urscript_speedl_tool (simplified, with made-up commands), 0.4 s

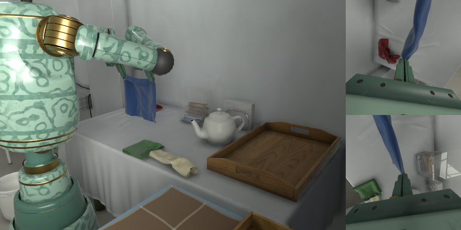R -110 237 1275, 23 94 24, 65 -34 68, 2. L -266 235 1424, 24 94 25, -64 35 -68, 2. Base. Camera 495, -1 31 95, 100 5 0

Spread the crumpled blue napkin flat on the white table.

right: speedl(in_tool([-0.006, 0.061, 0.035, -0.09, 0.02, 0.00]), a=5)
right: rq_move(255)
left: speedl(in_tool([-0.004, -0.061, 0.038, 0.09, 0.00, 0.00]), a=5)
left: rq_move(255)
set_base([0.000, 0.000, 0.000])
